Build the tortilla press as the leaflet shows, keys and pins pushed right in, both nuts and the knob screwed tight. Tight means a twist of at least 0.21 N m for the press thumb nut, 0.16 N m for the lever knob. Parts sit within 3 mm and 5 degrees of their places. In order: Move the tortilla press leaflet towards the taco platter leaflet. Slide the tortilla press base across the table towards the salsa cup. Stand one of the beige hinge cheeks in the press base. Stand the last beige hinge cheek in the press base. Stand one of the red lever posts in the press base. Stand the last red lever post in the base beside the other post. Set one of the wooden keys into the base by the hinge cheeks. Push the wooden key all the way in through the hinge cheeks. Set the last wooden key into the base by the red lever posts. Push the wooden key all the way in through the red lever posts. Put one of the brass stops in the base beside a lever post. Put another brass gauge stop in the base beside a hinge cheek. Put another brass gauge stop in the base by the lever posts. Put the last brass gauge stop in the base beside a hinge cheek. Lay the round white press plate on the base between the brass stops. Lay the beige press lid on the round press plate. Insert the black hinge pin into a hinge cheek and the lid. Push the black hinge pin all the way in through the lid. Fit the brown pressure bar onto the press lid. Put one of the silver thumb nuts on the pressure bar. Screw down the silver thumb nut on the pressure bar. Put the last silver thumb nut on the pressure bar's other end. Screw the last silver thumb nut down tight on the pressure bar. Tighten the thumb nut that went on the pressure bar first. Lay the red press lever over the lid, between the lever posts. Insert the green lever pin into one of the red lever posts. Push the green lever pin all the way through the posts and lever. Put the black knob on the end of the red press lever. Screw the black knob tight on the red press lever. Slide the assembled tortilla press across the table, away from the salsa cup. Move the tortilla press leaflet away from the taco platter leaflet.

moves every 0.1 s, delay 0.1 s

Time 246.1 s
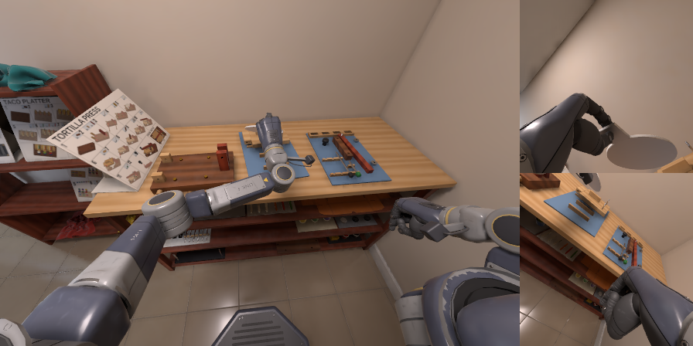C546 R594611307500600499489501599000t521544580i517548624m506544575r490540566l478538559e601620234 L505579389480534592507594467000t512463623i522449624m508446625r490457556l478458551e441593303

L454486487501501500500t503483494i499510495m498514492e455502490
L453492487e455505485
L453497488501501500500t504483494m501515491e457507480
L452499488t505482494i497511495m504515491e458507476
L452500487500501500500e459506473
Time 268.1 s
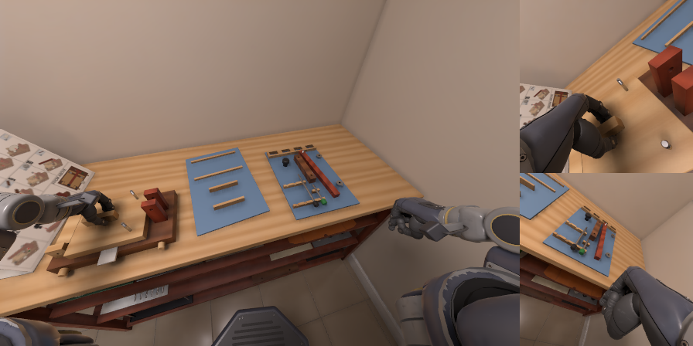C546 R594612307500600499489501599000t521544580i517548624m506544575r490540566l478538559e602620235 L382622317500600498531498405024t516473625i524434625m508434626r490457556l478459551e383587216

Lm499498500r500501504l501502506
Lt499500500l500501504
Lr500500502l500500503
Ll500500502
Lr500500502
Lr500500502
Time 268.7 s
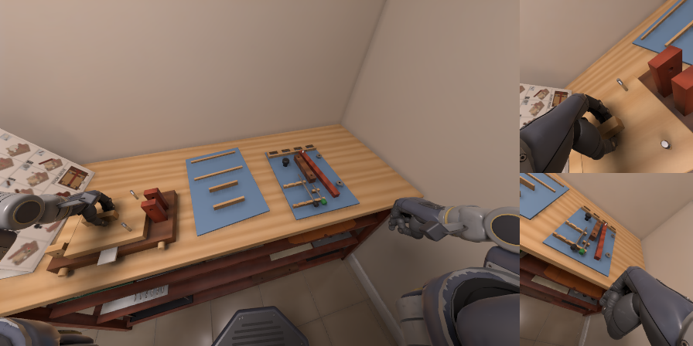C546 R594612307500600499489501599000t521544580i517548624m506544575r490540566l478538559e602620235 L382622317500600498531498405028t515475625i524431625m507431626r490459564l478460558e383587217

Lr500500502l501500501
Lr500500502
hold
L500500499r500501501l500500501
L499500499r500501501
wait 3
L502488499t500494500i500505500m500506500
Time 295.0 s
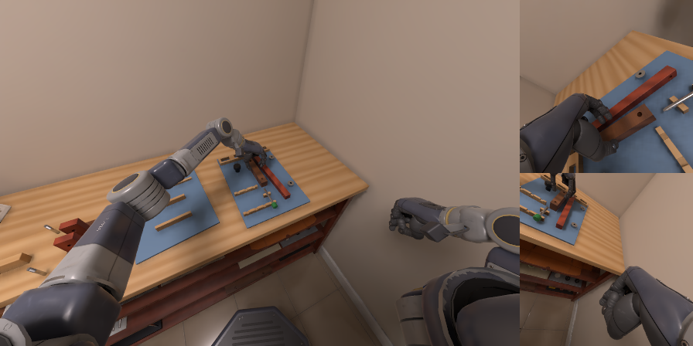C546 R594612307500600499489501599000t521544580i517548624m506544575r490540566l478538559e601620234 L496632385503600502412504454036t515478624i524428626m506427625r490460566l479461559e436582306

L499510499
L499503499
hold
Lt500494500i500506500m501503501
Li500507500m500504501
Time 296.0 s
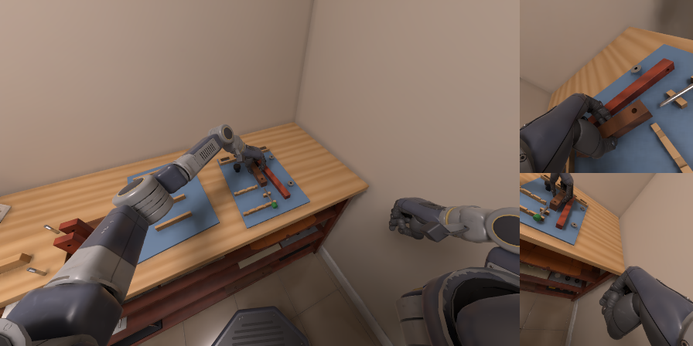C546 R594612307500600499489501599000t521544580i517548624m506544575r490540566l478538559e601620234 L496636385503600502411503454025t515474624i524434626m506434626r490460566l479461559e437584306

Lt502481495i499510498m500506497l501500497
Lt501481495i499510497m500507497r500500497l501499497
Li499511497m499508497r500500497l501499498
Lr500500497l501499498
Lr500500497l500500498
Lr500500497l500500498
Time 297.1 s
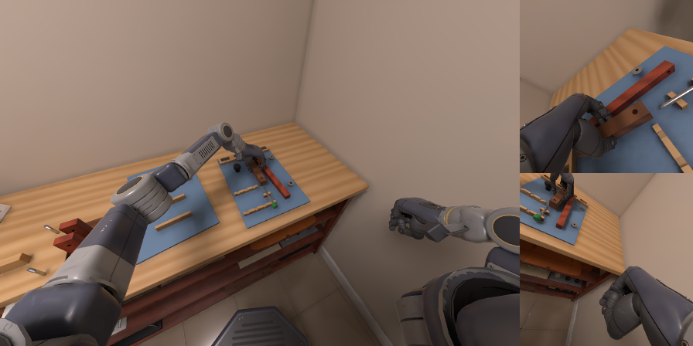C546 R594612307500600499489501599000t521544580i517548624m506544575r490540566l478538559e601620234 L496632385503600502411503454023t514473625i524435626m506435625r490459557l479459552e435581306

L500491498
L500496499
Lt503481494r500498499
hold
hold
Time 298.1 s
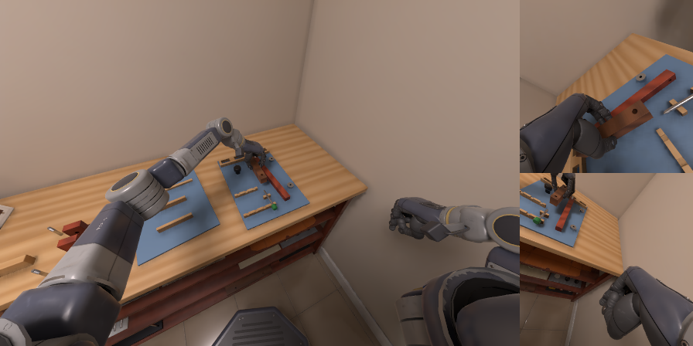C546 R594611307500600499489501599000t521544580i517548624m506544575r490540566l478538559e602618234 L496629385503600502411504454023t515473624i524435626m506435625r490457556l478458551e435578306

R500476499e504477502 L499476498e501479500
R499478499e502479501 L499478499e501479500
R499479499e501480501 L499479499e502479500
R499479499e500480501 L499479499e502480500
R499480498e499480500 L499480498e502480500
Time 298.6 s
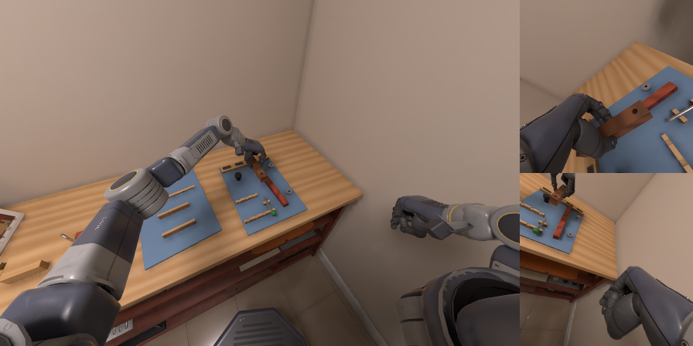C546 R594610307500600499489501599000t521544580i517548624m506544575r490540566l478538559e603617234 L496628385503600502411503454023t515473624i524435626m506435625r490457556l478458551e435578306

R499480498e499480500 L499479498e501480500
R499479499e500480501 L499478498e501479500
R499478499e501479501 L499478498e502479500
R499480499e499480500 L499480499e502480500
R499485498e494484499 L499485499e503481500
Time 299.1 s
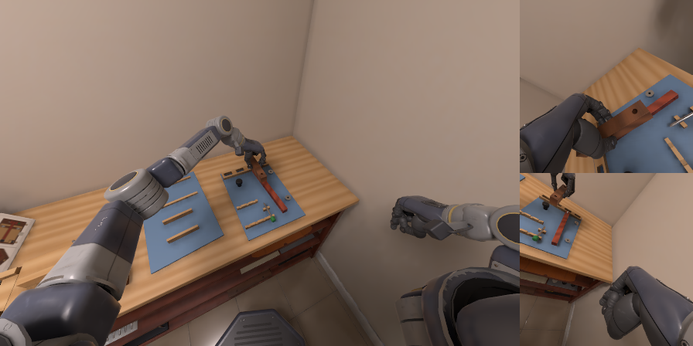C546 R594610307500600499489501599000t521544580i517548624m506544575r490540566l478538559e603617234 L496628385503600502411503454023t515473624i524435626m506435625r490457556l478458551e435578306

R499492498e494491499 L499491498e502489500
L499497498e502497500
hold
hold
hold
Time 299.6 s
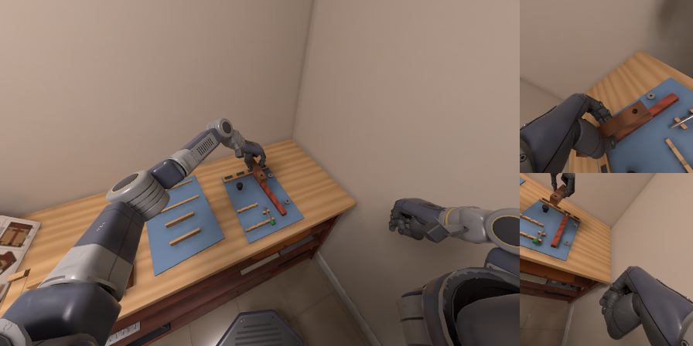C546 R594612307500600499489501599000t521544580i517548624m506544575r490540566l478538559e601620234 L496630385503600502411503454023t515473624i524435626m506435625r490457556l478458551e435580306

L498498497
L488498491
L476499484
L463499476
L454499469e450511476
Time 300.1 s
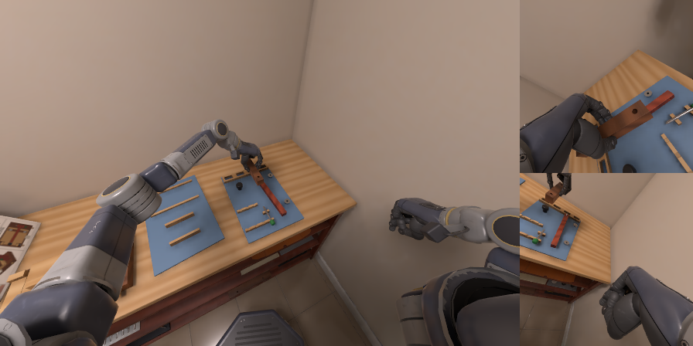C546 R594612307500600499489501599000t521544580i517548624m506544575r490540566l478538559e601620233 L490630381503600502411503454023t515473624i524435626m506434625r490457556l478458551e423584301

L449498466e449509471
L448499464e454510467
L448499465e459510464
L448499465e464510462
L448499465e468509460
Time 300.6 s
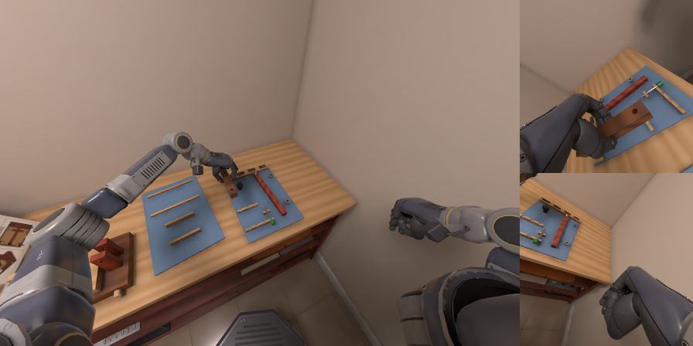C546 R594611307500600499489501599000t521544580i517548624m506544575r490540566l478538559e602620234 L463629362503600503411504454023t515473624i524435626m506435625r490457556l478458551e399589282

L448499465499500500500e472508458
L448499465e476506459
L448500465e480505459
L447500465e484505459
L448500465e487504460
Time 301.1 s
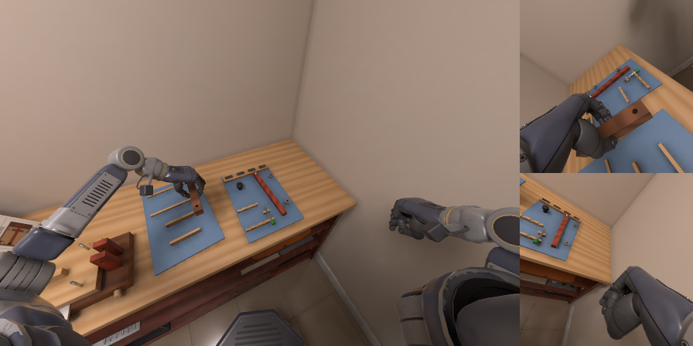C546 R594611307500600499489501599000t521544580i517548624m506544575r490540566l478538559e602620234 L438630345503600503411504454023t515473624i524435626m506435625r490457556l478458551e388593263

L448499466e489501462
L448499466e492500464
L448499465e494499466
L448499465e496498469
L448499466e497496472
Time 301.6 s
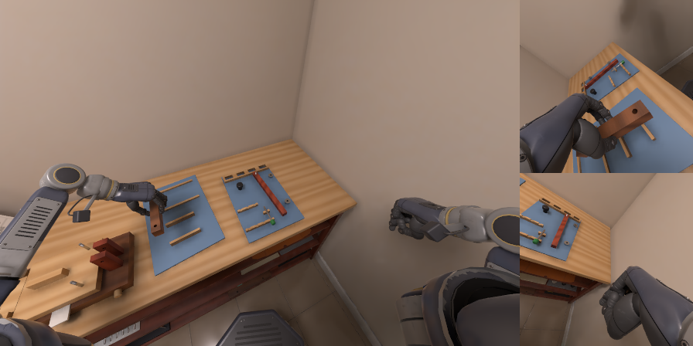C546 R594611307500600499489501599000t521544580i517548624m506544575r490540566l478538559e602620234 L407630324503600502411504454023t515473624i524435626m506435625r490457556l478458551e383594237

L448499466e497494475
L448499466e497493479
L449499466e498492482
L449499466e497489486
L449500466e496487490
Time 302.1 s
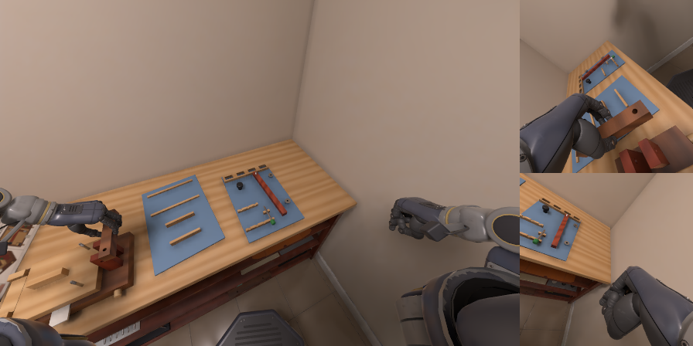C546 R594611307500600499489501599000t521544580i517548624m506544575r490540566l478538559e602620234 L379630305503600502411504454023t515473624i524435626m506435625r490457556l478458551e382590226

L453504468e497490494
L459509472e498493499
L475515482e499498502
L490518492
L499512498
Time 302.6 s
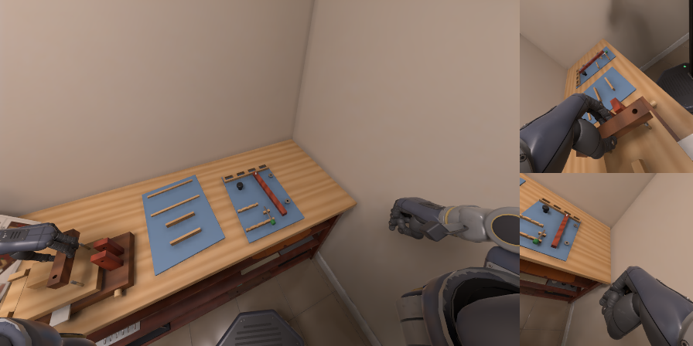C546 R594611307500600499489501599000t521544580i517548624m506544575r490540566l478538559e602620235 L359635291504600502411504454023t515473624i524435626m506435625r490457556l478458551e382588225

L501503500
hold
hold
hold
Lm500507498
L502499499
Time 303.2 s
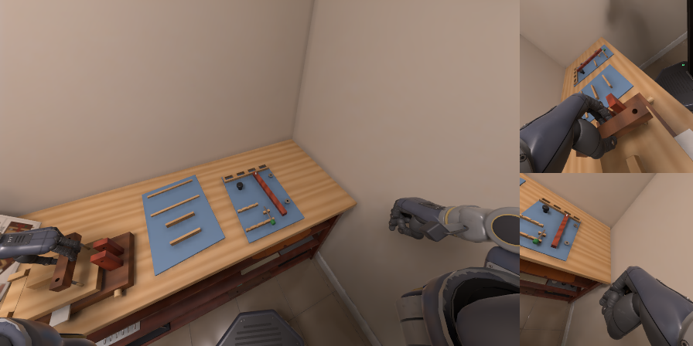C546 R594611307500600499489501599000t521544580i517548624m506544575r490540566l478538559e602620235 L358637291503600502411503454023t515473624i524435626m506434625r490457556l478458551e382589225

hold
L502499499
hold
hold
hold
L501502501501498500500
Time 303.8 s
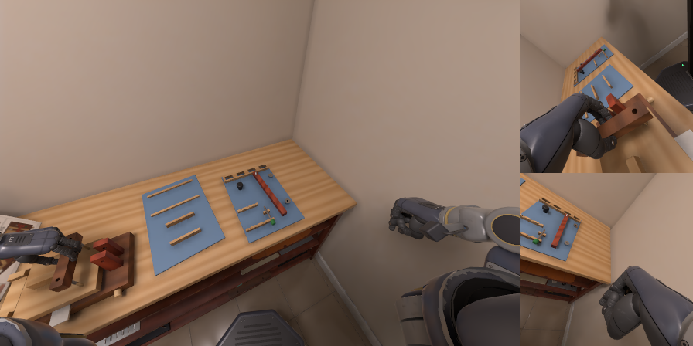C546 R594611307500600499489501599000t521544580i517548624m506544575r490540566l478538559e602620234 L359638291503600502411503454023t515472624i524435626m506434626r490457556l478458551e382589225

L501506502501497500500
L501507501
L501506500
L501505499
L501505499
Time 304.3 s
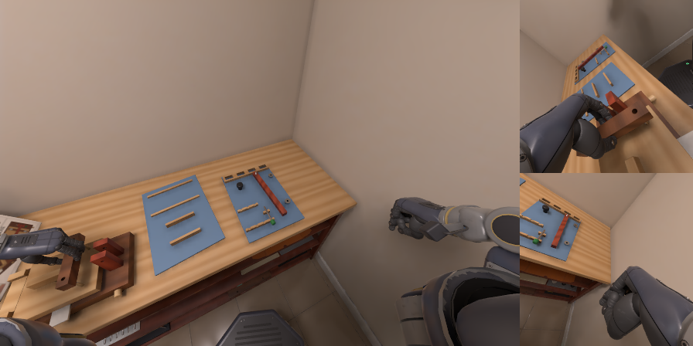C546 R594611307500600499489501599000t521544580i517548624m506544575r490540566l478538559e602620234 L359641292503600502413504452023t515472624i524435626m506434626r490457556l478458551e383591225

hold
hold
hold
L501505499
L501512499
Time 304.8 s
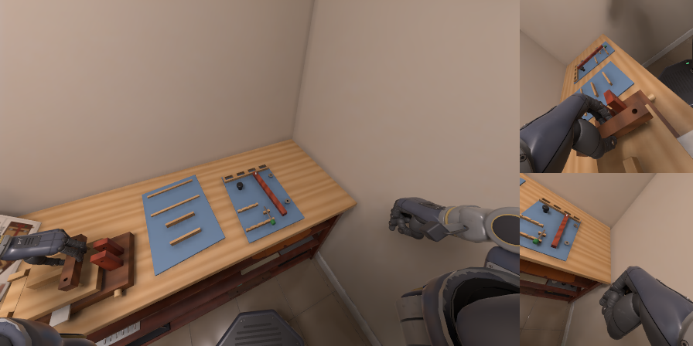C546 R594611307500600499489501599000t521544580i517548624m506544575r490540566l478538559e602620234 L359643292503600502413504452023t515472624i524435626m506434626r490457556l478458551e383592226

L501515499
L500514499
L501513499
L501511499e501501501
L501506499
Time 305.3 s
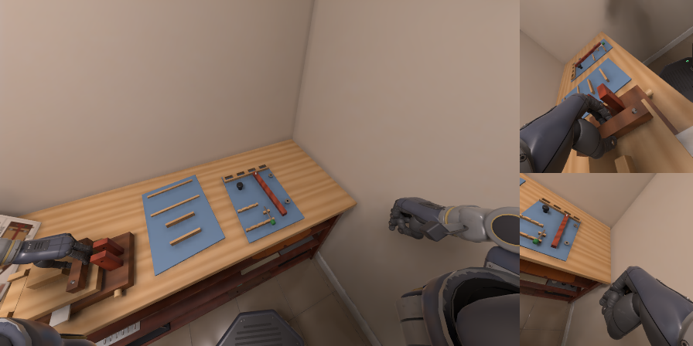C546 R594611307500600499489501599000t521544580i517548624m506544575r490540566l478538559e602620234 L359651292503600502413504452023t515472624i524435626m506434626r490457556l478458551e384594227

hold
hold
Lt502486497i498508498m500506498
Lt501495499i499503499m500502499
Lt500501500i500499500m500499500
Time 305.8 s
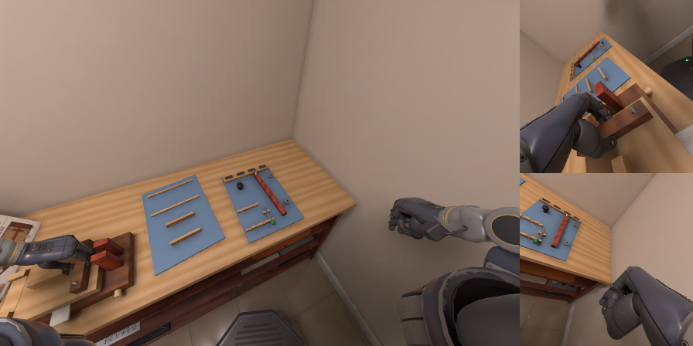C546 R594612307500600499489501599000t521544580i517548624m506544575r490540566l478538559e602620234 L359652292503600502413504452023t515473625i524435626m506434626r490457556l478458551e384595227

Lt500502500i501498500m500498500
Lt500503500i500497500m500497500
Lt500504500i500496500m500496500
Lm500496500
Lt500501500
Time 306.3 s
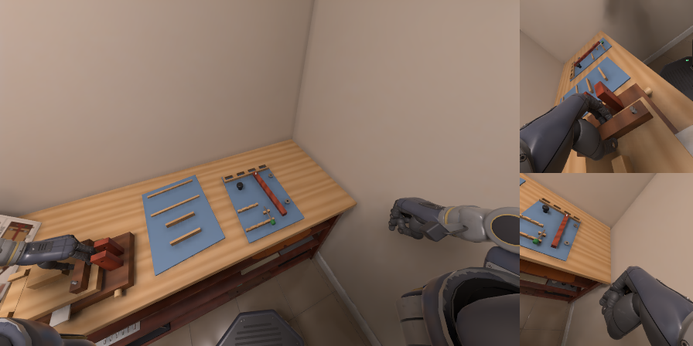C546 R594612307500600499489501599000t521544580i517548624m506544575r490540566l478538559e602620234 L359652292503600502413504452032t515477625i524430626m506430626r490457556l478458551e384594227

hold
hold
L501488499
L501475499500499500500t500501500i500498500m500499500r500501502l500501501
L503463500500497500500r500503503l500502503
L509459502500495500500i500499500r500502506l501503504e497490487
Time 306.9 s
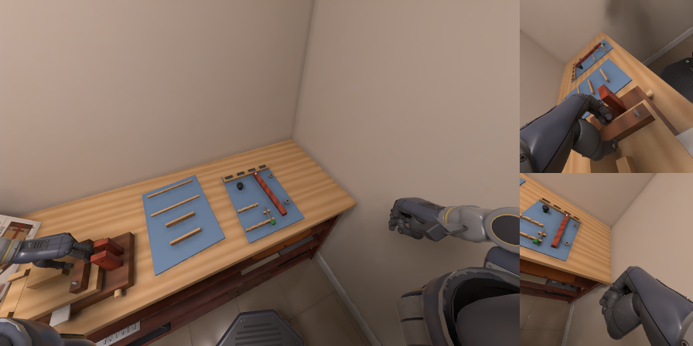C546 R594612307500600499489501599000t521544580i517548624m506544575r490540566l478538559e602620234 L359645292503600502413504451034t515478625i524428626m506428626r490458557l478459552e383592225

L528471510500493500500m500501500r500500504l501501505e502499484
L548486519500492500500t501500500i499501499r500500503e508512485
L558495523500492500500r500500502l500500503e510517490
L560499524500492500500r500500502e510517495
L559500524500492500500r500500502l500500502e509516500
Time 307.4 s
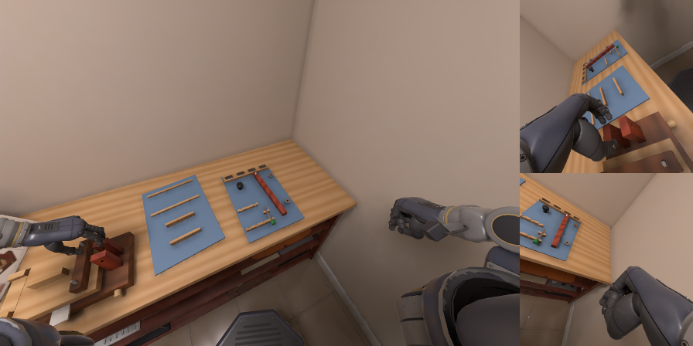C546 R594611307500600499489501599000t521544580i517548624m506544575r490540566l478538559e602620235 L377634300502600502420503441034t515478625i524429625m506429626r490459562l479461557e386595219

L559499524500492499500r500500502e507514505
L559499523500492499500r500500502e505512509
L558500523500492500500e503510514
L558500523500492500500r500501501e502508519
L558499523500492500500e501507525
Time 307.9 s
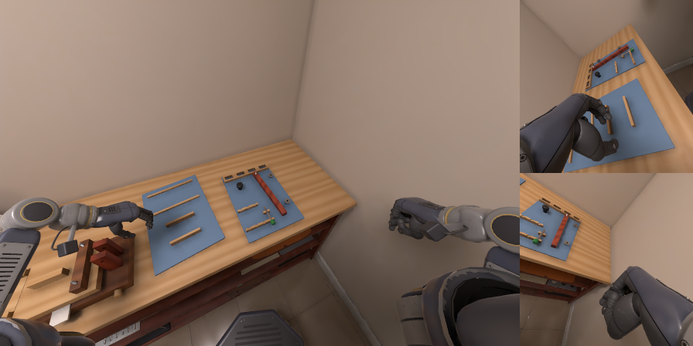C546 R594611307500600499489501599000t521544580i517548624m506544575r490540566l478538559e602620235 L412634316501600501431502428034t515478625i523429625m506429626r490459566l478461559e389602225

L558499524501492500500e501506531
L559499524501492499500e503505536
L559499523500492499500
L558499523500492500500
L558500523500492500500
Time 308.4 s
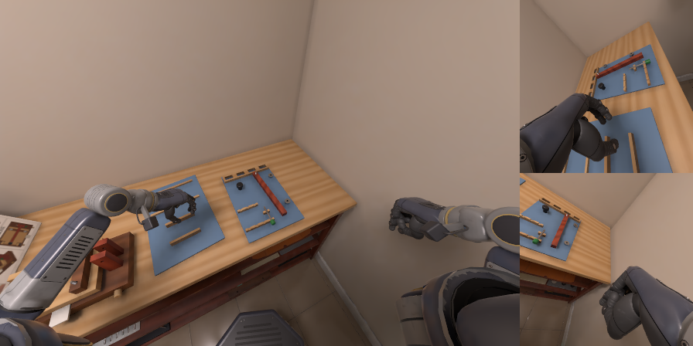C546 R594612307500600499489501599000t521544580i517548624m506544575r490540566l478538559e602620234 L444634330501600501442502419034t515478625i523429625m506429626r490460566l478461559e390605247

L558500523500492500500
L557500524500492500500e524499555
L557499524501492500500e529496554
L557499524501492500500e536495552
L557499523500492500500e542493549
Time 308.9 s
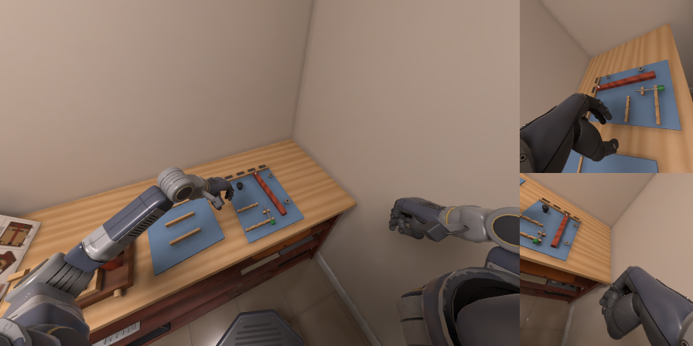C546 R594611307500600499489501599000t521544580i517548624m506544575r490540566l478538559e602620234 L475634344501600501454501411034t515478625i523429625m506429626r490460566l478461559e404604277

L556499524500492500500e546491545
L557500524501492500500e550489540
L557500524501492500500e554487536
L556500524500491500500e557485531
L556502525500491500500e560484524
